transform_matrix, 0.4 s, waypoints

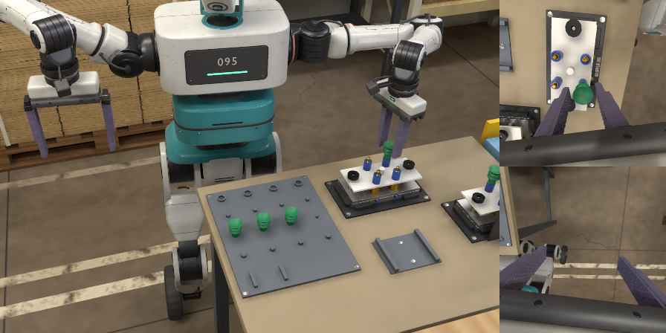R 370 -348 256, 0 0 -100, 0 -100 0, 128. L 302 391 117, 0 0 -100, -93 -36 0, 45. Base. Camera 1365 -159 991, -76 14 -64, 17 99 1
right matrix: 1.000 0.000 0.000 0.370 0.000 -1.000 0.000 -0.348 0.000 0.000 -1.000 0.256; gripper: 0.128
left matrix: 0.356 -0.934 -0.001 0.302 -0.934 -0.356 0.001 0.391 -0.001 0.000 -1.000 0.117; gripper: 0.045
base: 0.000 0.000 0.000

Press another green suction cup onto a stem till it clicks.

right matrix: 1.000 0.000 0.000 0.370 0.000 -1.000 0.001 -0.348 0.000 -0.001 -1.000 0.256
left matrix: 0.356 -0.934 -0.003 0.315 -0.934 -0.356 0.000 0.357 -0.001 0.003 -1.000 0.143
